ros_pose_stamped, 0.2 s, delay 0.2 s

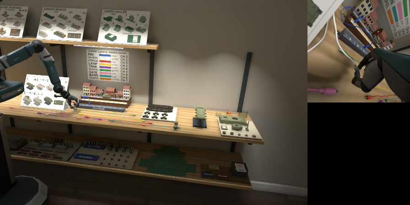R 431 397 44, 24 -7 -97, 43 90 4, 2, tips 18 34 106, 18 57 108, 7 44 64. Base. Camera 1345 -1373 822, -12 93 -35, 99 15 4
pose: {position: {x: 0.4307, y: 0.3969, z: 0.0440}, orientation: {x: 0.224, y: 0.966, z: -0.009, w: 0.126}}
gripper: {position: 0.0016}
thumb: {thumb_x: 0.0177, thumb_y: 0.0340, thumb_z: 0.1064}
index: {index_x: 0.0184, index_y: 0.0569, index_z: 0.1085}
middle: {middle_x: 0.0068, middle_y: 0.0444, middle_z: 0.0642}
base: {forward: 0.0000, left: 0.0000, turn_left: 0.000}

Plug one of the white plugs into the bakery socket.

pose: {position: {x: 0.4452, y: 0.3836, z: -0.0029}, orientation: {x: 0.199, y: 0.968, z: -0.030, w: 0.148}}
gripper: {position: 0.0000}
thumb: {thumb_x: 0.0182, thumb_y: 0.0395, thumb_z: 0.1039}
index: {index_x: 0.0196, index_y: 0.0514, index_z: 0.1055}
middle: {middle_x: 0.0068, middle_y: 0.0451, middle_z: 0.0635}
base: {forward: 0.0001, left: 0.0000, turn_left: 0.000}
